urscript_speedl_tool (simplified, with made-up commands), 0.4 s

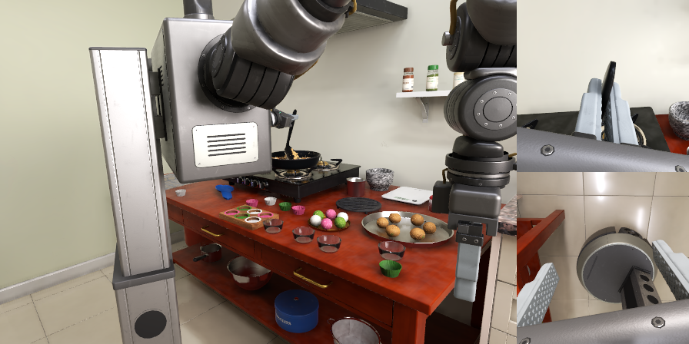R 264 227 386, 0 100 1, -56 1 -83, 92. L 165 79 1520, 73 0 69, 65 32 -69, 5. Base. Camera 451, -1 21 98, 100 4 0

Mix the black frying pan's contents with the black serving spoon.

right: speedl(in_tool([0.000, 0.000, 0.000, 0.00, 0.00, 0.00]), a=5)
right: rq_move(41)
left: speedl(in_tool([-0.018, -0.076, 0.135, 0.00, 0.00, 0.00]), a=5)
left: rq_move(252)
set_base([0.000, 0.000, 0.000])
